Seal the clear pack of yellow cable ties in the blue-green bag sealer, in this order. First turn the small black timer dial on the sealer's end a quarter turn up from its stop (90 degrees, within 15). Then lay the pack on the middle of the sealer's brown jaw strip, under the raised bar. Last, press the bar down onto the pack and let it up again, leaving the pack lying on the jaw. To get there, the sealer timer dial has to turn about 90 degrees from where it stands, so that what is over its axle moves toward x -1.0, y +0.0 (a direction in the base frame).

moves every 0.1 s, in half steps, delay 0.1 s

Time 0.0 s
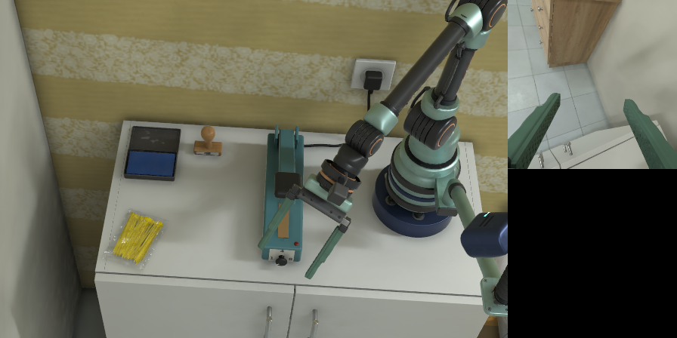C552 R522796434452572450414474544080

hold
R500508504506500497500
R499518508513498492500
R498536516525494487500
R497556525536490480500
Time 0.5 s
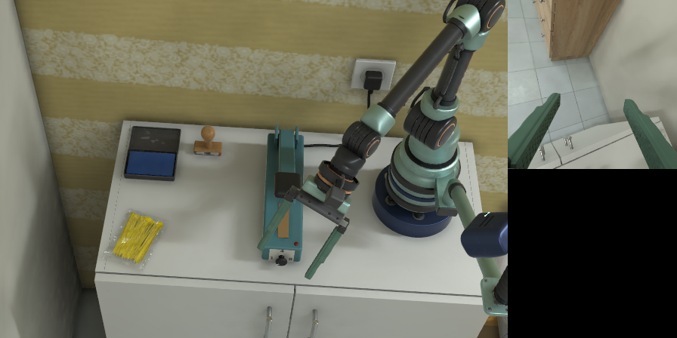C552 R522799435455576454413474542080

R495568531543488473500
R498570532545486469500
R498568534542486467500
R498568534540484465500
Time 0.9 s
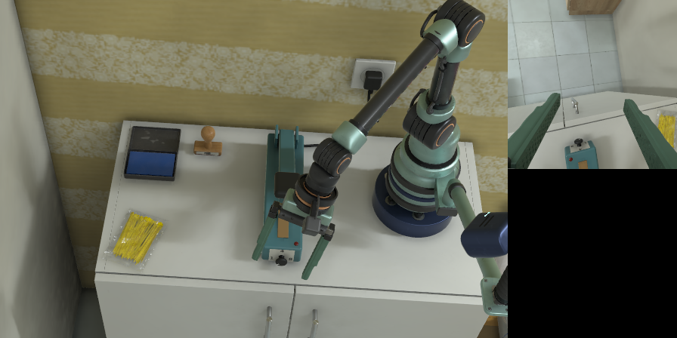C552 R522811440472592473406480528080

R498568534538484465500
R500566534536484462500
R500564534534482460500
R500562534531482458494
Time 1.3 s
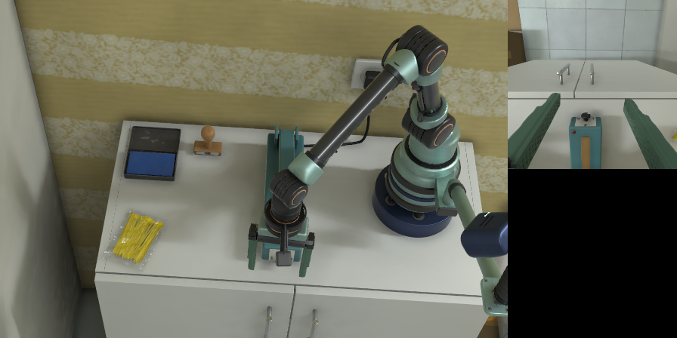C552 R522826448503600503401503512080

R502560532529484456500
R502560532527484455489
R501560530525484453500
R501558530521486451494
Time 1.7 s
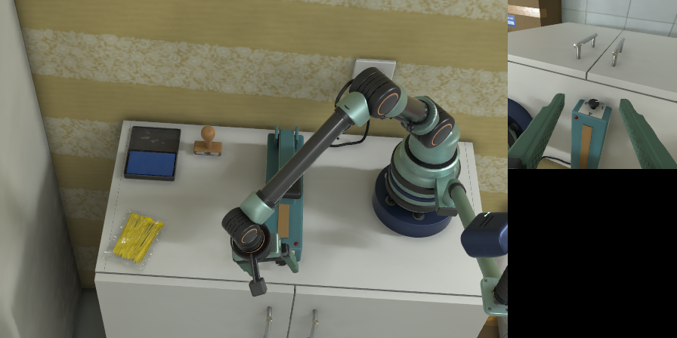C552 R521837454529593522404529505069

R501556530519488452500
R501556528516488450497
R501546524513492456500
R502534516508494469500
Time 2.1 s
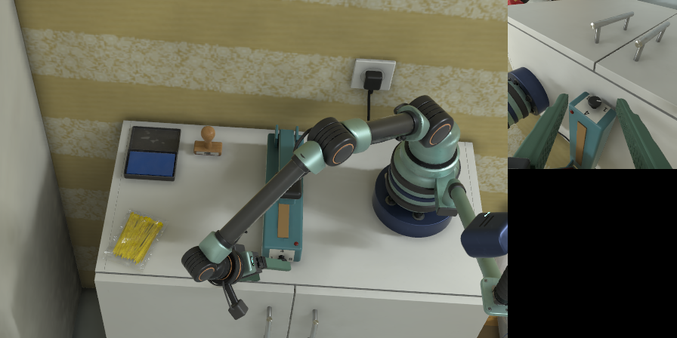C552 R521850461559570540423564502060

R501518508504498483500
R500508504
R500502500500500498500
hold
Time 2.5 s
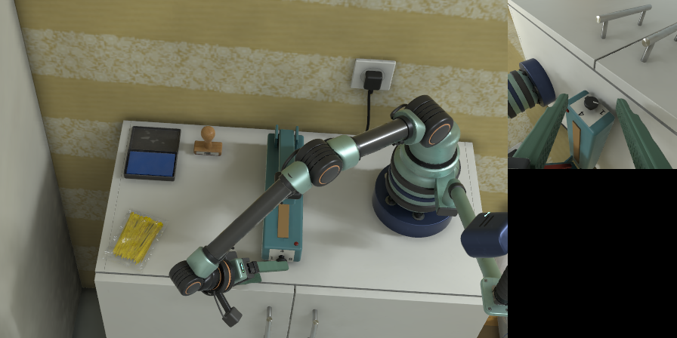C552 R521853463566562543430572503060

R500500498500500500500
R500500500500500500470
R502502504500502502500
R505504511498502502500
R511510523496504502500
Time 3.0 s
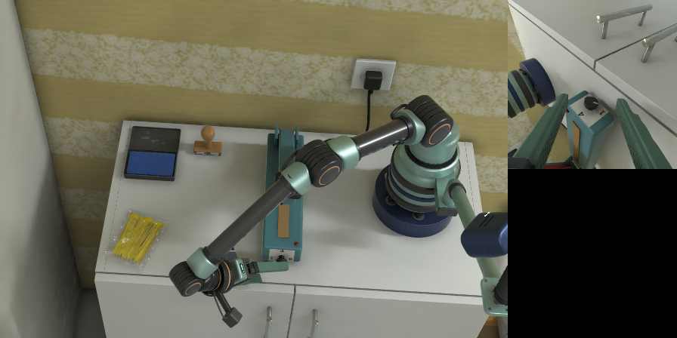C552 R522853463566562543431572503059

R518516536496506502500
R524520535498504498500
R524520530499500492500
R520516518501498490500
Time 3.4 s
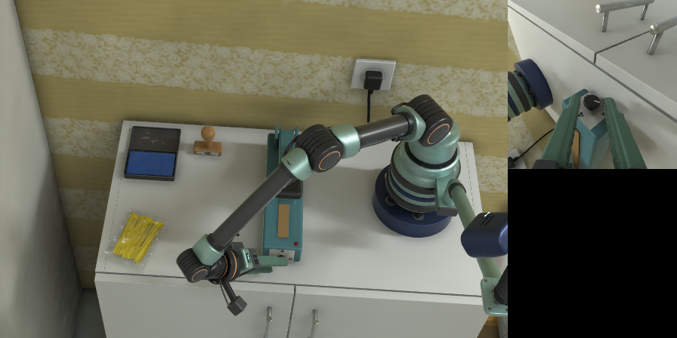C552 R525856469567563540430571504030

R513512511501498492485
R506506503501498494500
R502502500
hold
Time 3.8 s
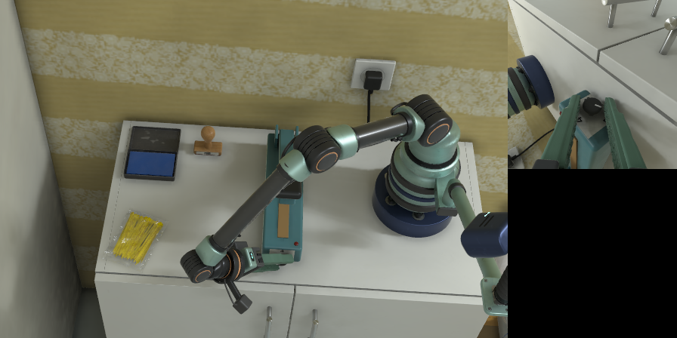C552 R528859472570559541434575503028

hold
R500502500499502506500
R498502500498504516500
R496502500493508531500
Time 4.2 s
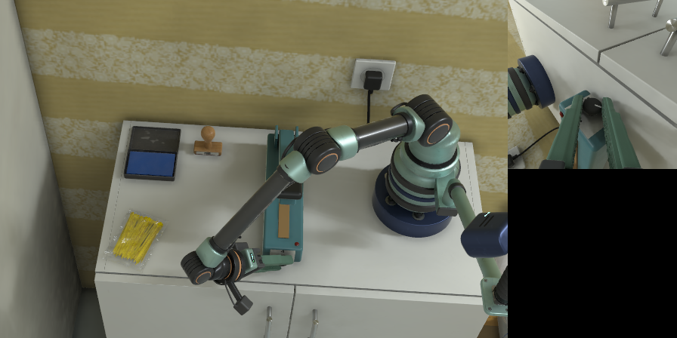C552 R528859472569559541434575504023

R496502500487512546500
R494502501482514552500
R494500499480514555500
R496500496478514553500
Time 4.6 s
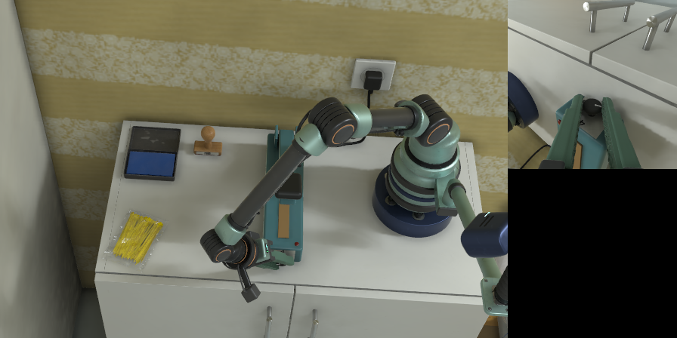C552 R528859472552580531415553504024

R498498496476512551500
R498498496475510549500
R500496496473506549500
R500496496477504541500
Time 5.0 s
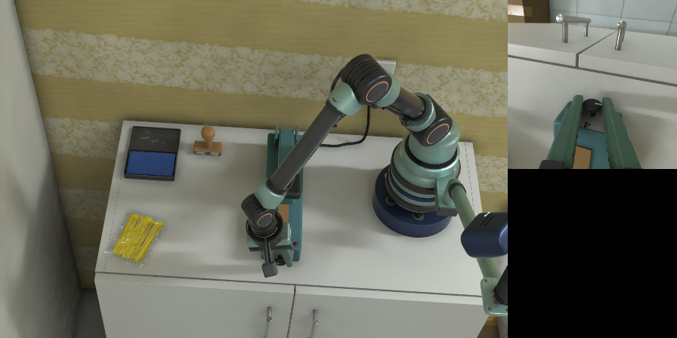C552 R526860472520597512402520505024

R500496496483502530510
R500496496490502517507
R500496496495500509500
hold
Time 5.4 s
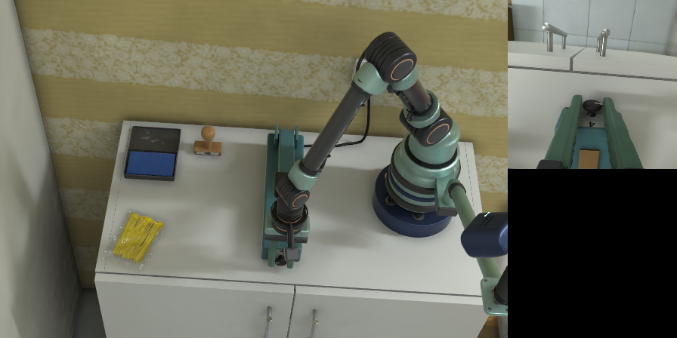C552 R526860472498600499400498506026

R500498500
R500500500504500496500
R500500502507500487500
R502502502515500476500
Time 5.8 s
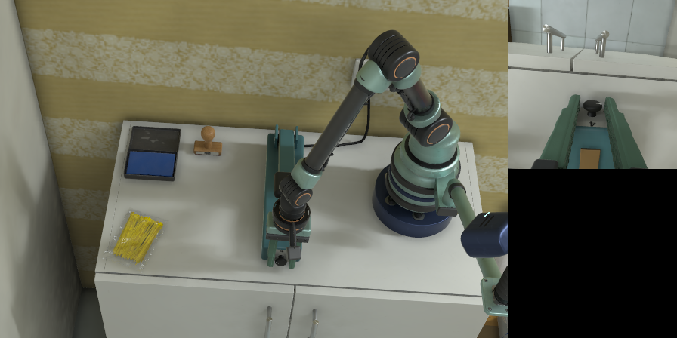C552 R526859471497600498400497506031

R504502502522498463500
R504502502527496453500
R504500502528492448500
R504500504526490447500
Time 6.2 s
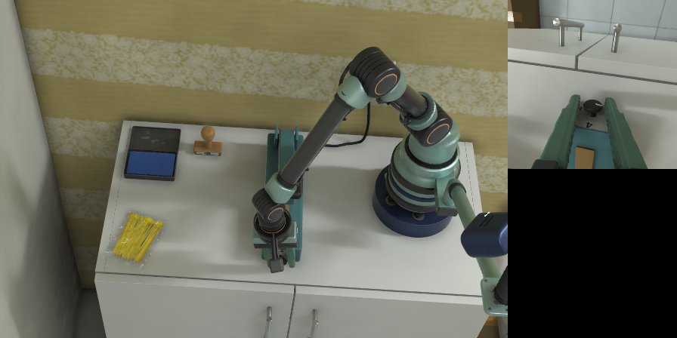C552 R527860471521597513402521505031

R504500504524488445500
R504498504522486443500
R504498502518484446500
R504498502513488454500
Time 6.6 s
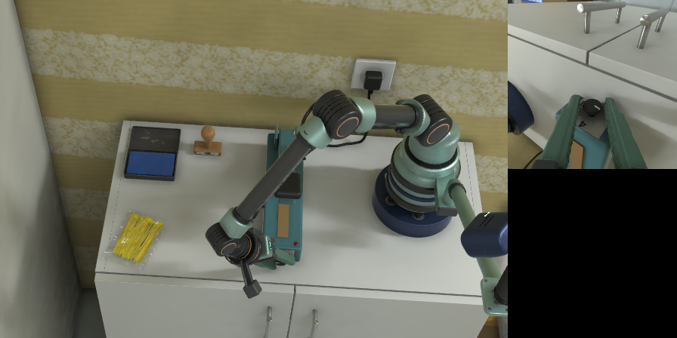C552 R528859472555577532417556505031

R502498502508492467484
R502500502504494481500
R502500500501498492500
hold
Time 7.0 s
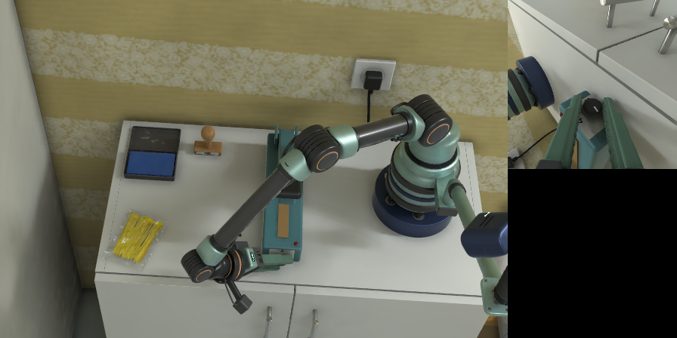C552 R528859472569559541434575504023

R500500500
R498500502497502506500
R496500502496504517500
R496502500492508531500
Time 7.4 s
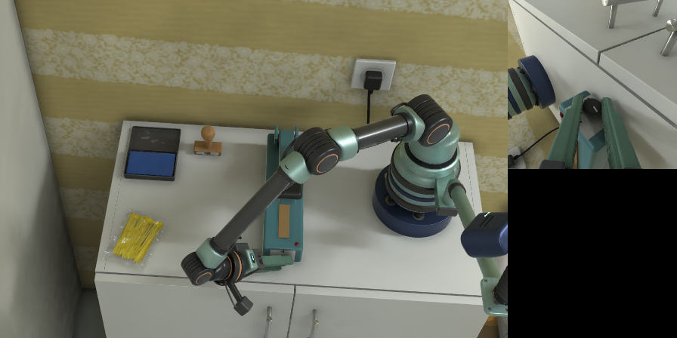C552 R528859472569559541434575504023

R496502498487512546500
R500502496484514554500
R500500496482514554500
R498500496478514553500
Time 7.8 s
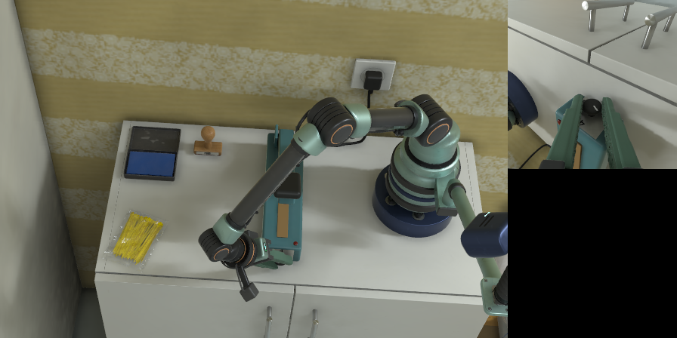C552 R527859472552580530416554504023

R498498496476512553500
R496496496474510551500
R496496496471506550500
R498494496477504543500
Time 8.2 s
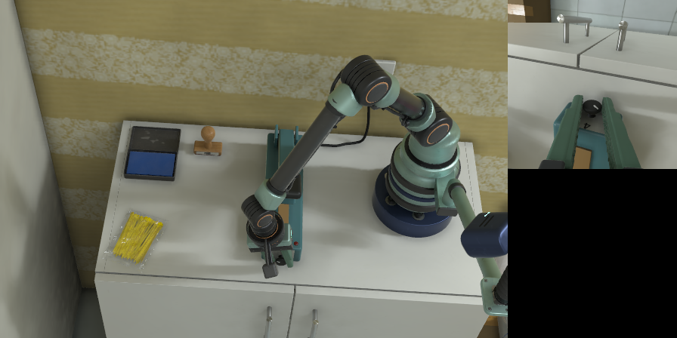C552 R527860472520597512402520505023

R498494496482502532500
R500494498490502519500
R500494498495502509500
hold
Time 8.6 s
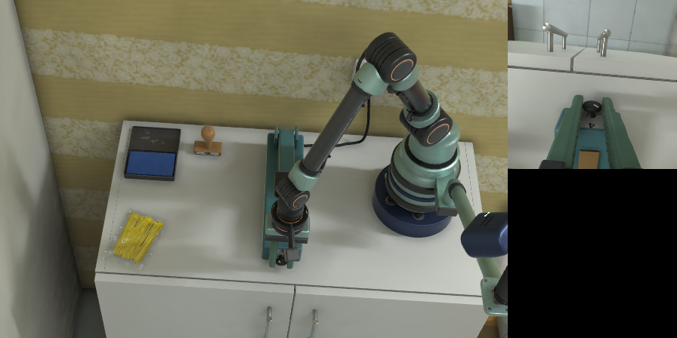C552 R527860471497600498400497505023

hold
R498494498500502500510
R498494498500502500508
hold
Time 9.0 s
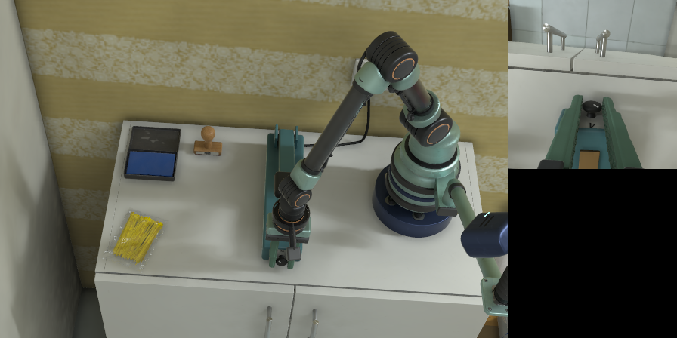C552 R526860471497600498400497506033

hold
R502498500
R500486496
R493470491500508500500
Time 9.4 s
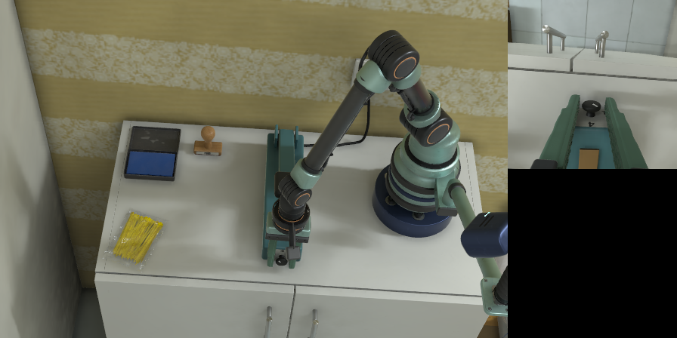C552 R526859471497600498400497506031

R468458482500530498500
R439454479498552500500
R408466490491562509500
R392482506484562522506
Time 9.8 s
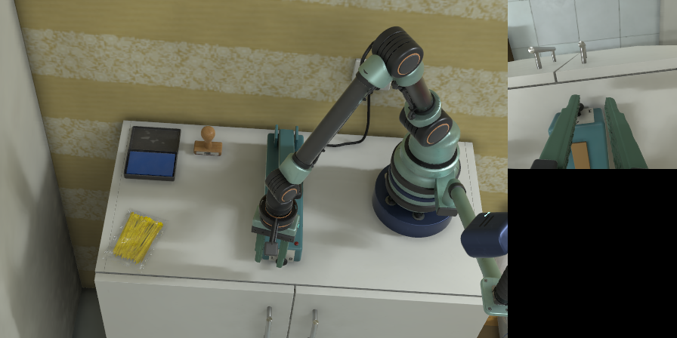C552 R518850467496600498405497531031

R388492523479558531500
R389496533476554535517
R394500540474550539500
R399502546475546541512
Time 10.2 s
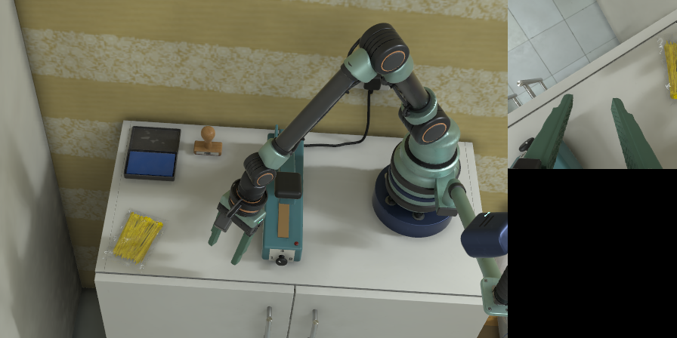C552 R495849472472595489427487568048

R403500551475544541500
R406500555473542541513
R408502557473538543500
R416502554475534541505
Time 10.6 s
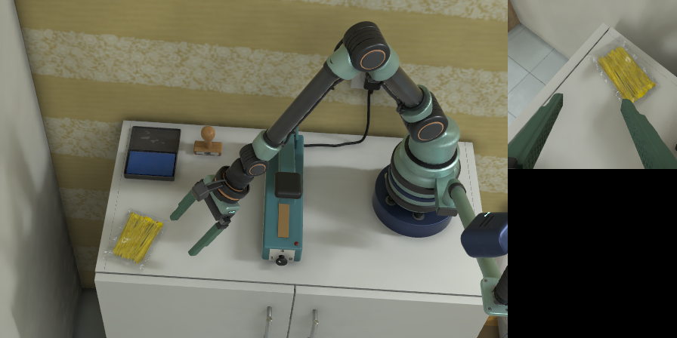C552 R475849481442580485457486589073

R437500544480526533500
R458500533489516523500
R478500519495506513500
hold
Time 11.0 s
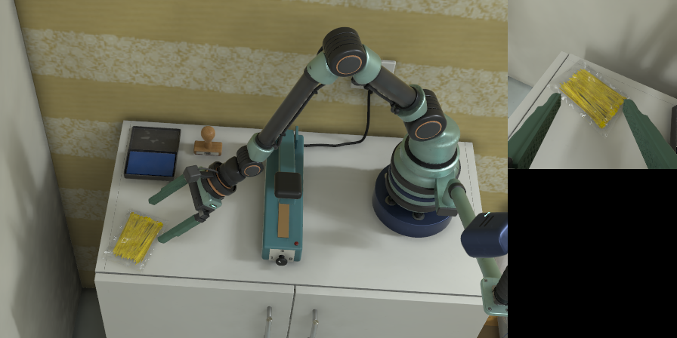C552 R463849488426566486473490596078

hold
hold
R494508501
R486520498
R475536495
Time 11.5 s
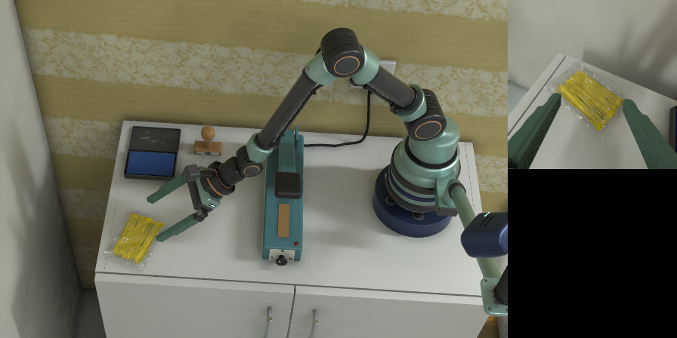C552 R462850489424564487474490596078

R469546493
R473546495
R481538496
R490526499
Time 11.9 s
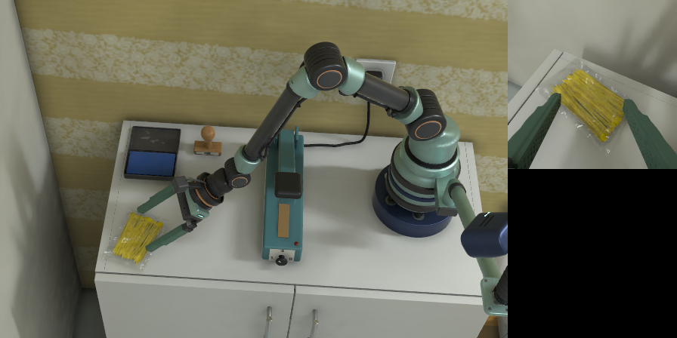C552 R456858488425564487474490596078

R494516499
hold
hold
hold
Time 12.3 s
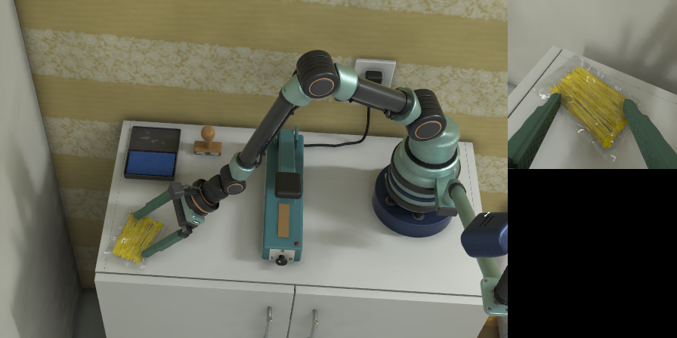C552 R455862488424564486474490596078

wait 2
R502504504502500500490
R502504504502500500490
R502504502500500498490
R502504502500500498490
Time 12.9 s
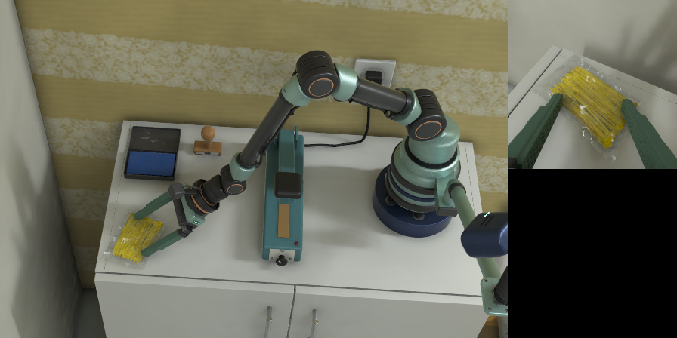C552 R455862488424564486474490596068

R500502502502500500490
R500502504502500500490
R500502504502500498490
R500502504500500498490
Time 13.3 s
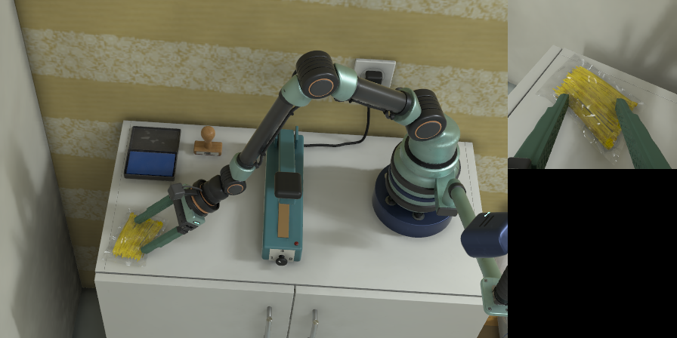C552 R455862488424564486474490596059

R500502502500500500490
R502502502500500500490
R500502502502500500490
R500500502500500500490
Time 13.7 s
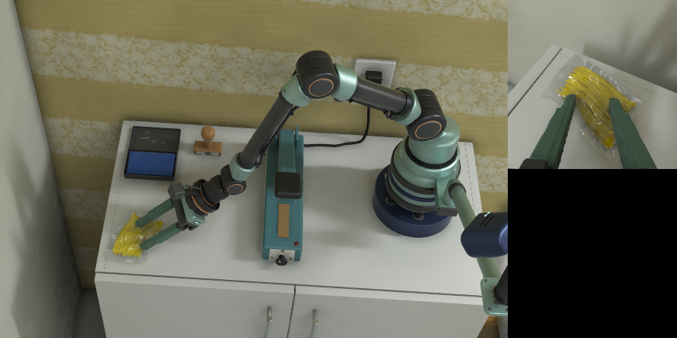C552 R455862488424564486474490596040

R500500502500500500490
R500500500500500500490
R500500500500500500490
R500500500500500500490
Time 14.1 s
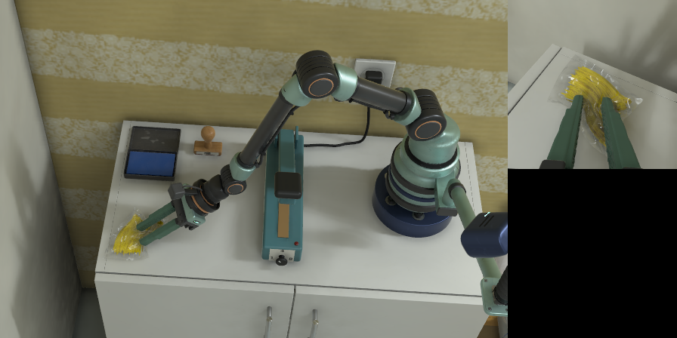C552 R455862488424564486474490596021

hold
hold
hold
hold
R500502500500500500496
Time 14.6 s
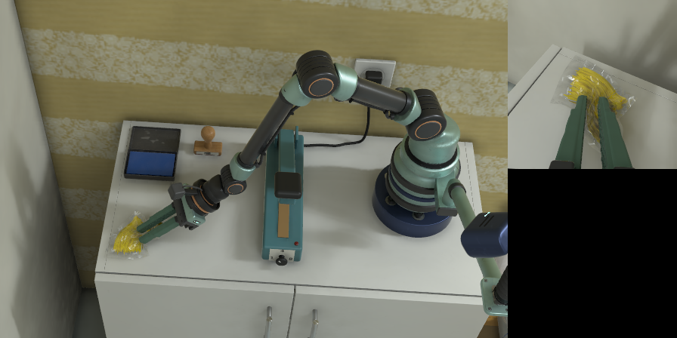C552 R455862488424564486474490596014

hold
R500502500500500498497
hold
R500502502500500500497
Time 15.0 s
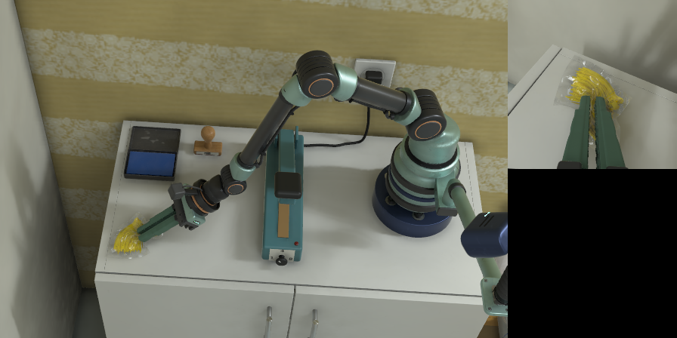C552 R455862488424564486474490596006

hold
hold
R500494500
R500482500
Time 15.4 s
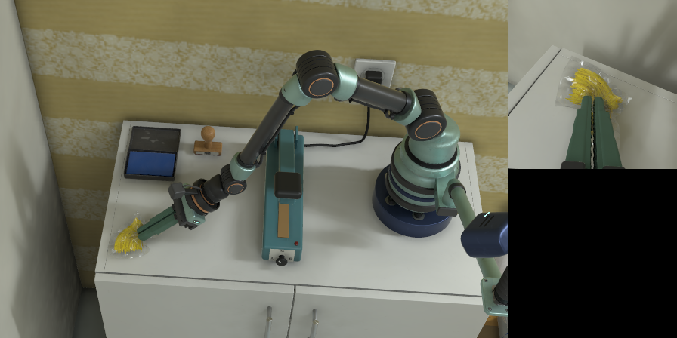C552 R455862488424564486475490596002

R500460500500500498505
R500438500
R500434500
R500450500
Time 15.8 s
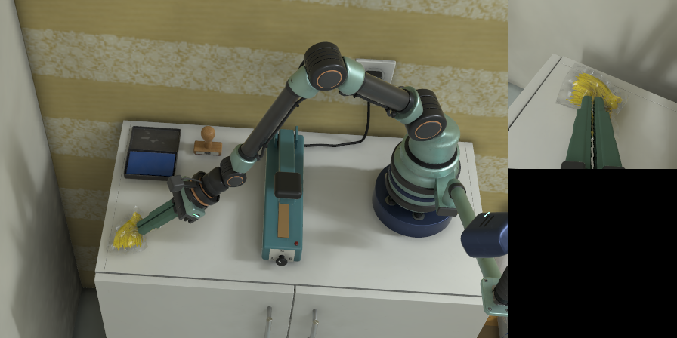C552 R455856488425564487475490596002

R498472500
R498488500
hold
hold
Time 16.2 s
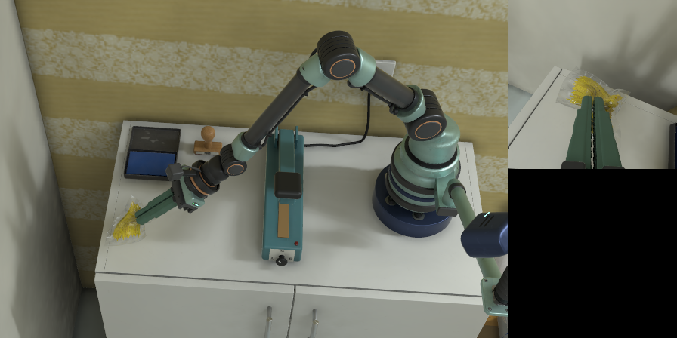C552 R455847488425564487475490596002

hold
hold
R506496499508494497500
R512492499517486492500
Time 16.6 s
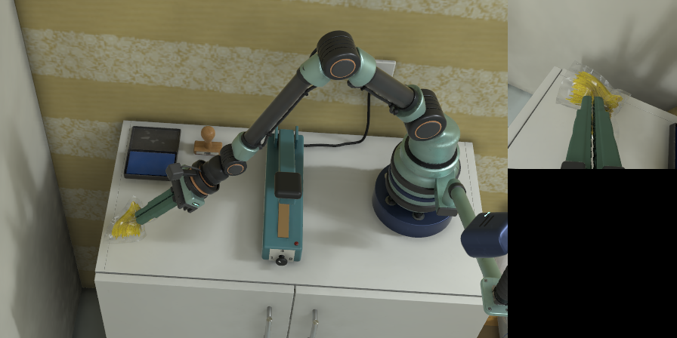C552 R455847488425564487475490596002

R520486500532472484500
R526482501544460477500
R532478500547452472500
R534478500545448473500
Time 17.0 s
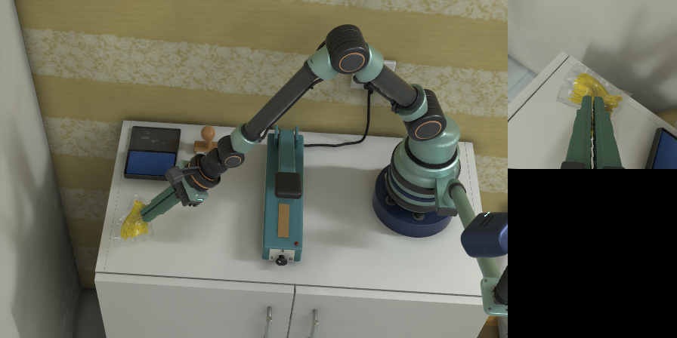C552 R459845488434574488456475586002

R534480502541446473500
R536480502539444471500
R536480502535442470500
R538478502533438470500
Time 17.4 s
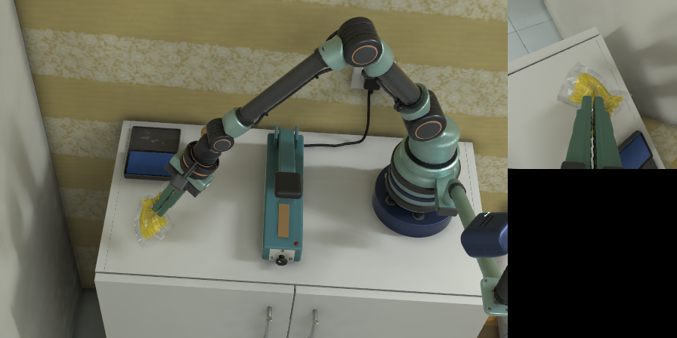C552 R466840489455589491422465552002

R541480503529436469500
R541480505525436469500
R543482505520436467500
R543482505516434466500
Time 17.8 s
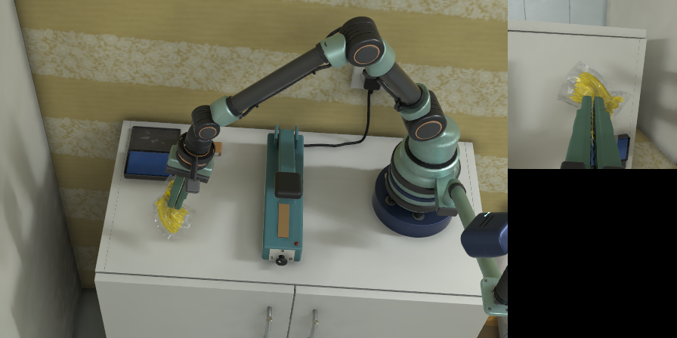C552 R474836489478598496403478506002

R545484507512434466500
R549486508508434465500
R556492512504434465500
R558496513500436464500
